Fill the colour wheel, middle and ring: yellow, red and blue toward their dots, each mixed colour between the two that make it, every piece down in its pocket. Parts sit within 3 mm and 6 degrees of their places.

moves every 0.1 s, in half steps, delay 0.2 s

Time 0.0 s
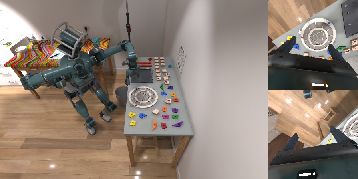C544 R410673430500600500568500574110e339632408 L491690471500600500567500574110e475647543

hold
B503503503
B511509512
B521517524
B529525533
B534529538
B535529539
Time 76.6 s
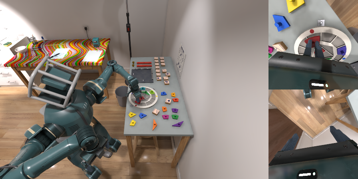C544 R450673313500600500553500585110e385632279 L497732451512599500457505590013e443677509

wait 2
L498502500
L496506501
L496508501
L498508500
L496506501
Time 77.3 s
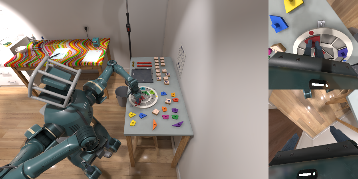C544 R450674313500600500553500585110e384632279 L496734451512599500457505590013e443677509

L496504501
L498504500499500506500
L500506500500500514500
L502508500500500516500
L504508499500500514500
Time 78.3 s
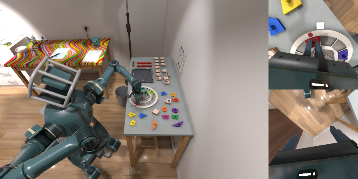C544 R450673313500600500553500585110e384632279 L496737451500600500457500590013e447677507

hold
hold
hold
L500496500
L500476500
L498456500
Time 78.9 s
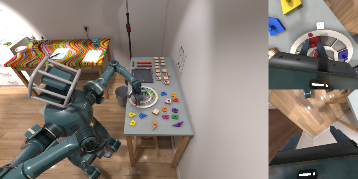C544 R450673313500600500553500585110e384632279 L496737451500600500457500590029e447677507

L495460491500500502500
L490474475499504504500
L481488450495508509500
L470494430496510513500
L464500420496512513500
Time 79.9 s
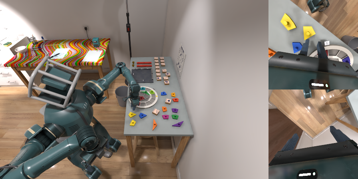C544 R450673313500600500553500585110e385632279 L485729426486599496468500595029e467678497

L497512494
hold
hold
hold
L500514500
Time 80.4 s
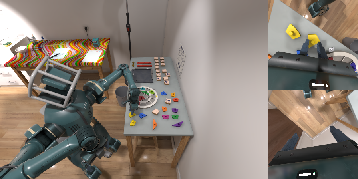C544 R450673313500600500553500585110e384632279 L483732422484599495470500595029e469678496

L500528498500500502494
L500528498
L500522500
L500514500
hold
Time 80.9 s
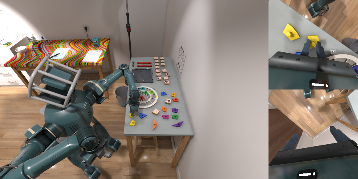C544 R450673313500600500553500585110e384632279 L483738422483598495470500595023e469679496

hold
L500500500500500498478
hold
L500500500500500500500
hold
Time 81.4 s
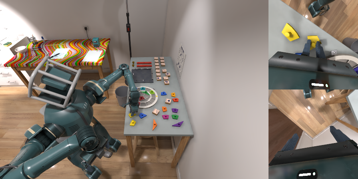C544 R450673313500600500553500585110e384632279 L483738422484599495470500595013e469679496

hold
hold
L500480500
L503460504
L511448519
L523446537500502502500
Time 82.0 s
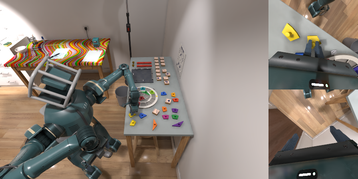C544 R450674313500600500553500585110e384632279 L483735422484598495470500595012e469679496

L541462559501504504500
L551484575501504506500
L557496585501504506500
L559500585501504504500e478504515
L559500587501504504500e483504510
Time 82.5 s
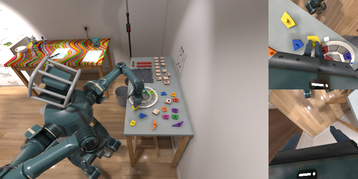C544 R450674313500600500553500585110e384632279 L492726435481598495472499596012e463677500

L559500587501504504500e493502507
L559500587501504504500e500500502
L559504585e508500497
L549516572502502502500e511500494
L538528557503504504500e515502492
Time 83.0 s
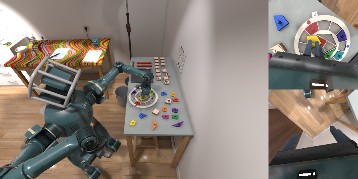C544 R450673313500600500553500585110e384632279 L509725461475597495475499597012e459677502

L523532531
L509530509
L502518500
hold
hold
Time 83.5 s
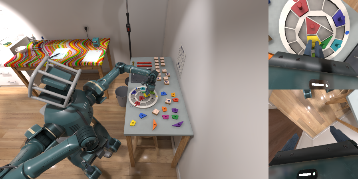C544 R450674313500600500553500585110e384632279 L516732471473596496477497597012e462678501

hold
L498502500
L494506501
L496510501
L498510500
L502506500
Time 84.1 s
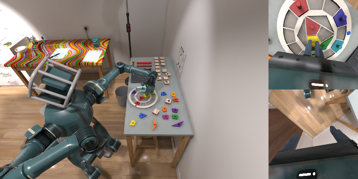C544 R450673313500600500553500585110e384632279 L516734471474596496477497597012e461678501

L506502499500500498500
L504504499499500492500
L500508500500500488500
L498510500500500488500
L498508500499500490500
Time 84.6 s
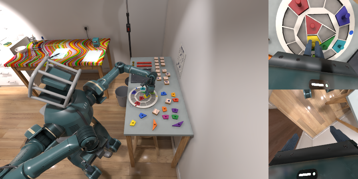C544 R450674313500600500553500585110e385632279 L516735471477597496477499597012e460678502

L498504500
hold
L498504500
hold
L500500500
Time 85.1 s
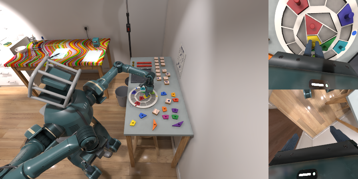C544 R450674313500600500553500585110e384632279 L516736471483599496477500597012e457677504

hold
hold
hold
L500500500500500500516
hold
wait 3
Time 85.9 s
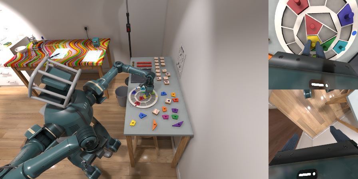C544 R450673313500600500553500585110e384632279 L516736471483598496477500597023e457677504

L500482500
L498460500
L509460491502498498500
L525474476501498496500
L548488453501498494500
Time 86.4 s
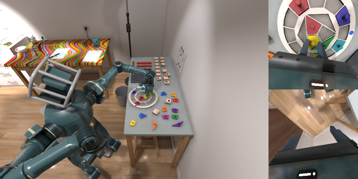C544 R450673313500600500553500585110e385632279 L516731471483599496477500597028e457677503

L565496434503496492500
L576500424503496492500
L576500424503496492500
L576500424503496490500
L576500424502496488500
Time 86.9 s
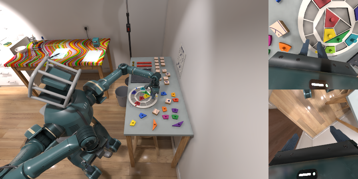C544 R450673313500600500553500585110e384632279 L530728457489599497474500597028e471678495

L573502429503496490500e557498435
L564506438503496492500
L544514457501498492500
L521524479501498496500
L509518493
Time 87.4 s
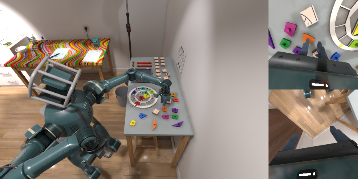C544 R450674313500600500553500585110e384632279 L551729436499600500470500596028e489680475

L504508497
hold
hold
L498514502
L497528505500500500494
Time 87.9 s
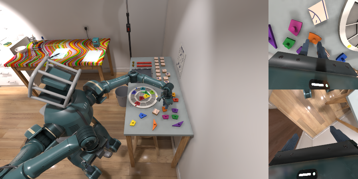C544 R450673313500600500553500585110e384632279 L553732435500600500470500595028e490680473

L497530505
L498524500
L500514498
hold
hold
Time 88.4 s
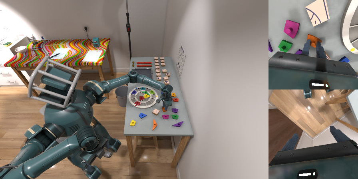C544 R450673313500600500553500585110e384632279 L553739435500600500470500595022e489682474

L500500500500500500478
hold
hold
hold
hold
hold
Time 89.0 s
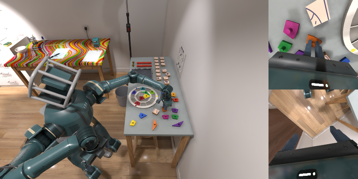C544 R450673313500600500553500585110e384632279 L553739435500600500470500595012e489682474

L500480500
L498460502500498500500
L493446505500488498500
L485442506500474498500
L477460511502460500500
L472484514502448500500
